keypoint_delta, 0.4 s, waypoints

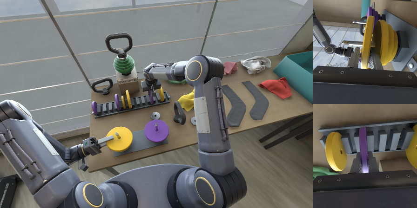R -37 655 582, -6 97 23, -97 0 -25, 14. L -229 658 264, 91 2 42, -2 100 -1, 24. Base. Camera 757, 0 80 60, 100 0 0

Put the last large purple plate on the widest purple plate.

R509426488475501493502499501 L464471486488545493502556500 B500500500
